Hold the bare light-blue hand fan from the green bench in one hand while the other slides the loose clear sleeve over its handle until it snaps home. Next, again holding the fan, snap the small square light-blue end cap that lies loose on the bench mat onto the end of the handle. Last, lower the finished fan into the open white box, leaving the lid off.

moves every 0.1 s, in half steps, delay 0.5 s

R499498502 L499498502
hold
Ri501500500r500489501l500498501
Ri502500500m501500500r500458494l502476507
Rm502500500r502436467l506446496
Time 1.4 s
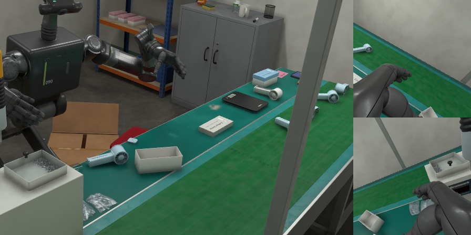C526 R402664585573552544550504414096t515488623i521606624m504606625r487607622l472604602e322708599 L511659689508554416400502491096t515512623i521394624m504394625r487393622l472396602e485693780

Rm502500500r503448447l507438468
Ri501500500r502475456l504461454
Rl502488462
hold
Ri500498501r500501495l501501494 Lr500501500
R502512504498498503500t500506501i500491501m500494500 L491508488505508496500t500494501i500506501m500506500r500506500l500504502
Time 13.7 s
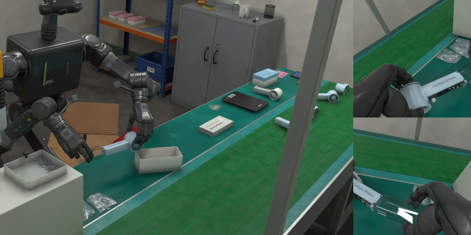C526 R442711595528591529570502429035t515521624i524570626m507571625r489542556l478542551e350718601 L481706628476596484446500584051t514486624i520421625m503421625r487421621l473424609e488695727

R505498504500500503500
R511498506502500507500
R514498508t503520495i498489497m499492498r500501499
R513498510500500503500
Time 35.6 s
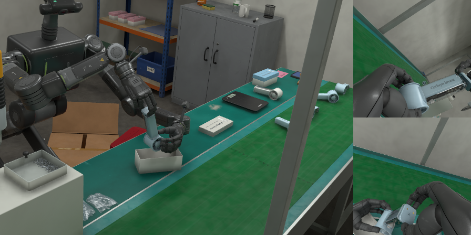C526 R493668612524595519562500421036t515519624i524570626m506569625r490543556l478542551e398653594 L506700622420485442442497581049t510485624i519421625m505420625r489420622l473426609e474713724

R500506503
hold
R499504502
R499504502
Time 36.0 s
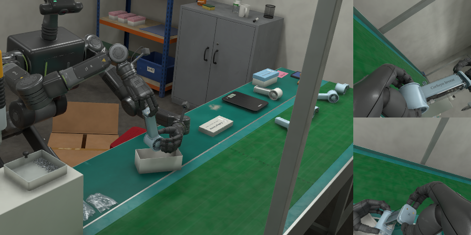C526 R494669611523595519562501421036t515519624i524570626m506569625r490543556l478542551e399653594 L506700622420485442441497581049t510485624i519421625m505420625r489420622l473426609e474713724

hold
hold
hold
Rt500507499i499497499m500497499
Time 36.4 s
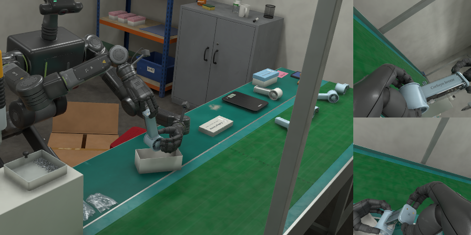C526 R495670611523595519562501421036t515519624i524570626m506569625r490543556l478542551e399654594 L506700622420485442441497581049t510485624i519421625m505420625r489420622l473426609e474713724

Rt501500500i500499500m500499500
Rt500499500i500501500m500501500
Rt500499500i500502500m500502500
Rt500498500i500503500m500503500
Rt500497500i500503500m500503500
Rt500497500i500506500m500506500r500499504l500499503
Rt500499500
Rt500501500r500498507l501498506
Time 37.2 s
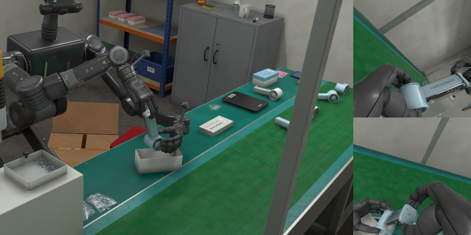C526 R495671612523595519562501421038t515517625i524571626m506570625r490543556l478542551e399654594 L506700622420485442442497581049t510485624i518421625m505420625r489420622l473426609e474713724

Rt500502500l500499503
R493488502502502501500r500500504
R486474502503504502500r500500502l500500502
R484470501502504501500r500500502
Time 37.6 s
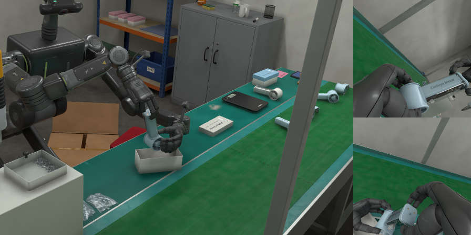C526 R495671612523595519562501421046t515514625i524576626m506575625r490542558l478541552e399654594 L506700622420485442442497581049t510485624i518421625m505420625r489420622l473426609e474713724

R488480499
R496494499500502500500r500500502l500500502 Lt507448479r501508499
hold
R499498502
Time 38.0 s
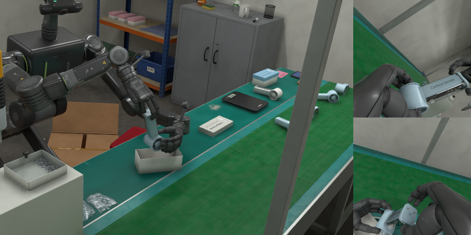C526 R494669612523595520561502421046t515516625i524578626m506577625r490541564l478540556e399653594 L506700622420485442442497581049t510485624i518421625m505420625r489420622l473426609e474713724

Rt500503500i500497500m500498500l501500501
R497494500t500509500i500491500m500492500
R497492500t500512500i500488500m500489500
Rt500512500i499487500m500488500
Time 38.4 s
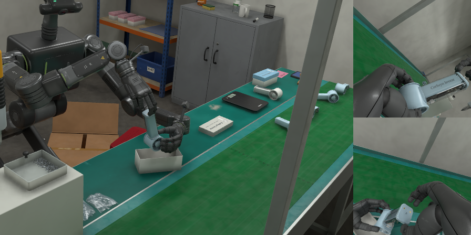C526 R493667611523595520560502420046t515516625i524578626m506577625r490541566l478539559e399652594 L506700622420485442441497581049t509485624i518421625m505420625r489420622l473426609e474713724

Rt500511500i499488500m500488500
Rt500504500i500494500m500495500
Rt500504500i500496500m500495500
Rt500503499i500497499m500498499
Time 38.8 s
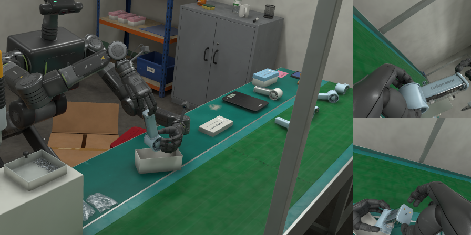C526 R493666611523595520560502420036t515521625i524572626m506573625r490541566l479539560e399652594 L506700622420485442442497581049t509485624i518421625m505420625r489420622l473426609e474713724

Rt501513496i499492498m500494498r500500498l500500498
Rt500503499i500498499m500499499r500499500l500499500
Rt501510497i499496499m500496499r500500498l500500498
R500506503t499495502i501504501m500502501r500500501l500500501e500498500
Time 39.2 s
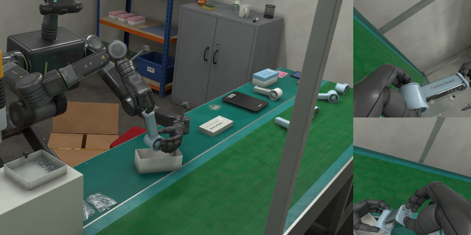C526 R493666611523595520560502420013t515532625i524560626m506561625r490541566l479539560e399651595 L506700622420485442441497581049t509485624i518421625m505420625r489420622l473426609e474713724

R502516504t500501500i499500500m500499500r500500499
R504522505t499494502i501504501m500502501r500500501
R505522506
R505524506t500496501 L497494500
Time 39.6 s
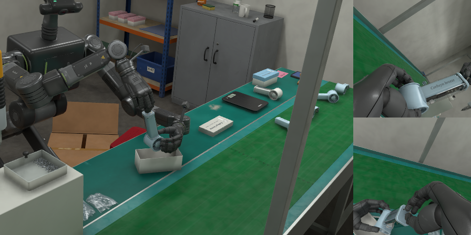C526 R493666611523595520560502420001t516540623i523555624m506557624r490540566l479539559e399651595 L506700622420485442441497581049t509485624i518421625m505420625r489420622l473426609e474713724

R504528508t500496501i501504501m500502501
R505532509t500496501
R507536510i501506502
R507540510t501496501m501503502 Lt515448479i502530492m500518495r499507499
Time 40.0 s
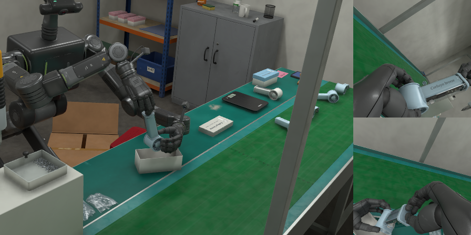C526 R494669612523595520559502420003t515538623i523555624m506557624r490540566l479539560e399652594 L506701622420486441441496581049t507485623i518421625m505420625r489419622l473426609e474714724

R506544512i501507503
R504538511t502497502
R503530510i502509503m501504503
R496506505i502510503m500505503
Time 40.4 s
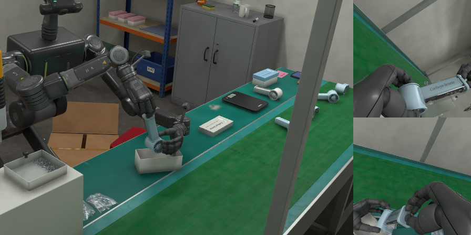C526 R494672612524595520559502420005t514536624i523555624m506557624r490540566l479539560e399654595 L507702622421486441441495580049t504484623i517421625m505420625r489418622l472425609e474714725

R491482498i502510503
R486464495t503496501i502510503m500505502
R485458493i502509502
R488468496t500499500i501505501
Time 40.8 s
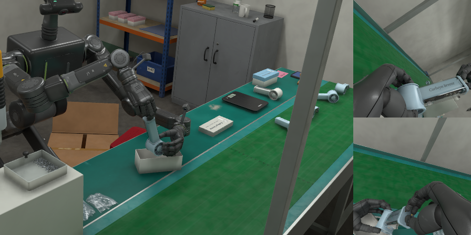C526 R495674613524595520559501419005t514536624i523554624m506557624r490540566l479539560e400655595 L508704623421487440440494580049t502484623i517421625m504419625r487417622l471425609e474714725

R494482498t499502499i500498499m500498499 Lt508448478i502531492m500517496
Ri499494498m500497498
Rt499502499i499493498
hold
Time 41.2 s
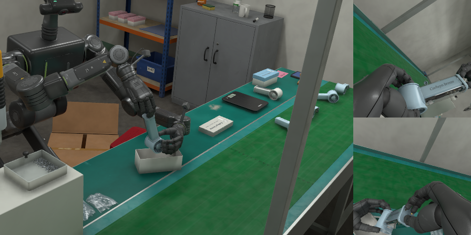C526 R493668612523595520560502420015t516533625i525564627m507561627r490540566l479539560e399652594 L506700622420485442441497581049t510485624i518421625m505420625r488419621l472426609e474713724

R487492490t499495500i499504500m500505500e491494493 L500494503505500494500t506454484i500527494m499515497r500505500
R471486472t500489500i500511500m500511500e472494481 L504488508512502481500t505458487i500524495m499514497
R454484455497496498500t500484500i500516500m500516500e458498470 L506482512516504469500t504462488i500522495m499513497r500504500
R444488449495492496500t500486500i500513500m500513500e443508463 L506480512520506465500t504464490i500521496
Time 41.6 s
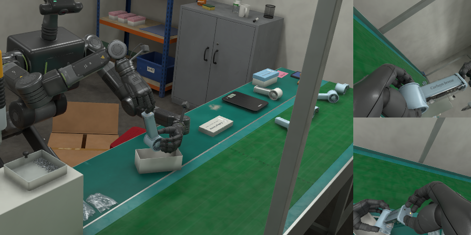C526 R493666611523595520560502420011t516535625i525561626m507559626r490540566l479539560e399651594 L506700622420485442441497581049t509485624i520421625m505420625r488419621l472426609e474713724

R440500444491486495500e431518459 L506484512520506465500t504466491i501520496m500512497r500504499
R440508444485480493500 L507480510520506465500t505467492m500512498
R438520442482476491500 L506484512520506465500t505468493i501519497
R440526444479472489500 L506482512520504465500t505468493i500518497m499511498r500503500
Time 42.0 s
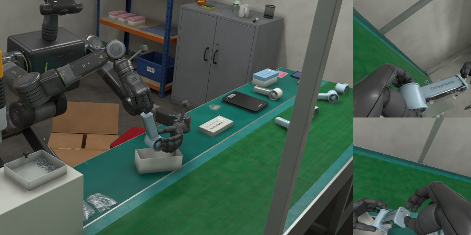C526 R489665608523595520560502420023t515528625i524566626m507566625r490540566l479539560e394650591 L507699623419495442442497581050t507485623i520421625m505420626r488418622l472426609e477711726

R440528446479472489500 L504482511518504466500t505469493i500517497
R442526448477472490500 L504482511518504466500m499510498
R453520459483478492500 L506484512518506466500i500516497
R476510479491488495500 L506486512520506465500
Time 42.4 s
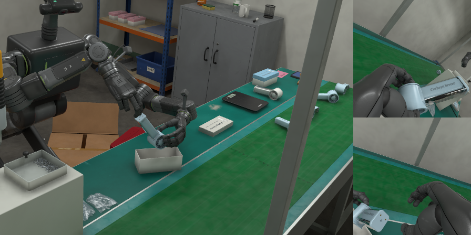C526 R476666595526596513569491429044t515517624i524576626m507576625r490540566l479539560e378655583 L509697625419526447445500584050t506485623i521421625m505420626r489418621l472426609e484703729

L504486511520506465500
L506488512520504465500
R500498503500500500500 L504490511518506466500
L504492511518506466500
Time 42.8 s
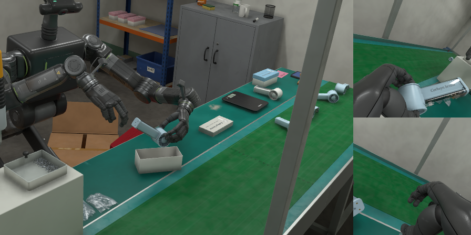C526 R466671585530595505580478443044t515517624i524576626m507576625r490540566l479539560e360662578 L510696627426549454448501585050t505486623i520422625m505420626r489418621l472426609e488696730

L501494511518506466500e513466503
L501494511518504466500
L503496510518504466500
L503498510518506466500
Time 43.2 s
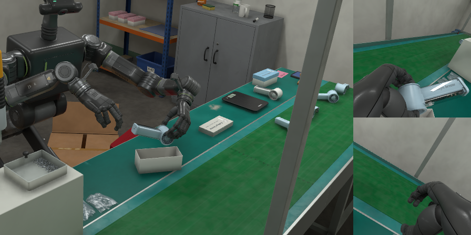C526 R465672583531595504581476446044t515517624i524576626m507576625r490540566l479539560e358663578 L512695630439571465451502587050t505486623i520422625m505420626r489418621l472426609e492689731

L501500511520506465500
L501500511520506465500
L503502510518504466500
L503504510518504466500
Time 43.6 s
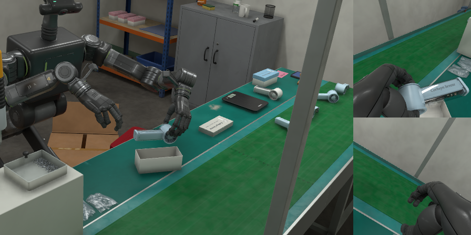C526 R465672583531595504581476447044t515517624i524576626m507577625r490540566l479539560e358663578 L513695632460589479455501589050t505486623i520422625m505420626r489418621l472426609e494682731

L501502508514504473500
L499498504507504485500
hold
L499498502500500500500
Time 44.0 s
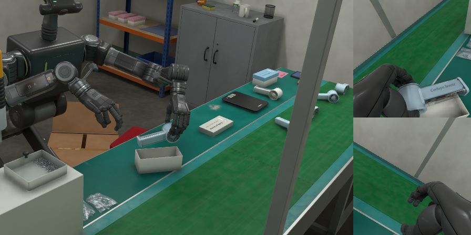C526 R465672583531595504581476447044t515517624i524576626m507576625r490540566l479539560e358663578 L515696634479597491459500591050t505486623i520422625m505420626r489418621l472426609e495678730

hold
L498500503
L496518505
L496536505499498502500
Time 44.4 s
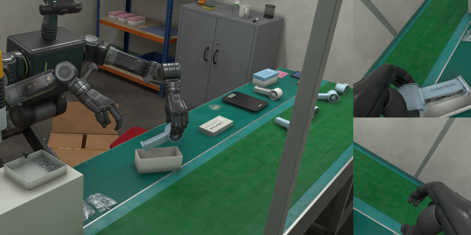C526 R465672583531595504581476447044t515517624i524576626m507576625r490540566l479539560e358663578 L516697635495600499461499592050t505486623i520422625m505420626r489418622l472426609e495676730

L496548505499498504500
L496546502496500505500
L498544503496500505500
L498540503498500506500
L500536503498500506500
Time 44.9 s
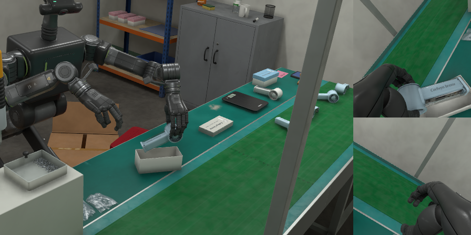C526 R465672583531595504581476447044t515517624i524576626m507577625r490540566l479539560e358663578 L515700636495600499460499592050t505486623i520422625m505420626r489418622l472426609e495679731

L499536502498500506500
L500530503497500508500
L502524504497500508500e499508504
L505518504497500508500
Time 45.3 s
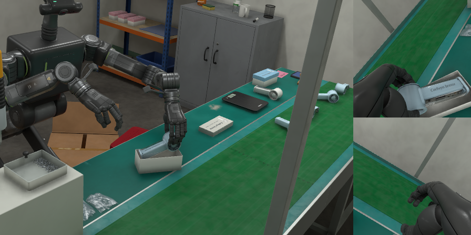C526 R465672583531595504581476447044t515517624i524576626m507576625r490540566l479539560e358663578 L515709636491600498460499592050t505486623i520422625m505420626r489418622l472426609e494684733

L505516504497500508500
hold
Lt506470494i499516497m500510498r501503500
hold
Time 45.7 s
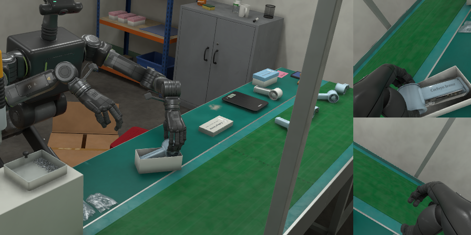C526 R465672583531595504581476447044t515517624i524576626m507576625r490540566l479539560e358663578 L515717636486599496460498592050t505486623i520422625m505420626r489418622l472426609e493688734

hold
L499498502t504476496i500512498m500507499r500502500
Lt501492500i500504500m500503500r500501500
Lt500501500i500499500m500499500r500499500l500499500
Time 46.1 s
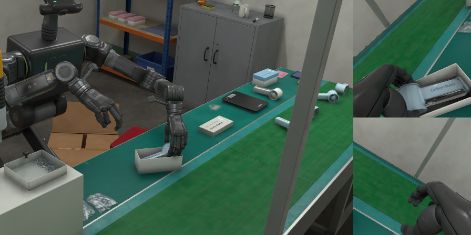C526 R465672583531595504581476447044t515517624i524576626m507577625r490540566l479539560e358663578 L516720636482598494460498592050t505486623i520422625m505420626r489418622l472426609e493689735

Lt500501500i500499500m500499500r500498500l500498500
Lt500501500i500498500m500498500r500497500l500497500
Lt500501500i500498500m500497500r500497500l500497500
Lt502506500i500494500m500494500r500494500l500493500
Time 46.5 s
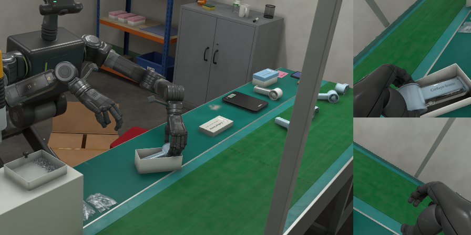C526 R465672583531595504581476447044t515517624i524576626m507576625r490540566l479539560e358663578 L515720636483598494460498592051t506486623i519421625m506420626r489418622l472426609e493689735

Lt505506500i501494500m499491500r499494500l500488500
Lt507504501i501496500m498491500l500490500
Lt506501501i501499500m498493499
L499494502t505499501r499501500
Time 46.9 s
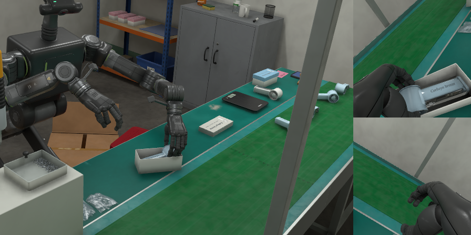C526 R465672583531595504581476447044t515517624i524576626m507577625r490540566l479539560e358663578 L515720636483598494460498592055t505489624i519419626m506418626r489415622l472423609e493689735

L499476502t503499500r499503500
L499454502
L496436505498498499500m500503501r500502500
L491432511496496499500m500505501r500501500
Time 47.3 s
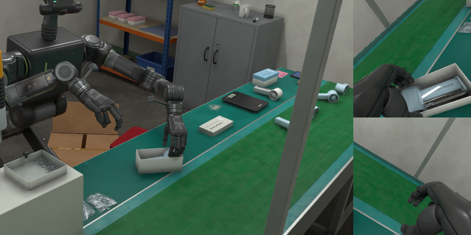C526 R465672583531595504581476447044t515517624i524576626m507577625r490540566l479539560e358663578 L515720636483598494460498592067t512494624i520414626m504410625r488410622l472412609e493689735

L485426519492492497500m501506500
L478422526491488493500
L473416532487484490500
L473422532488484493500
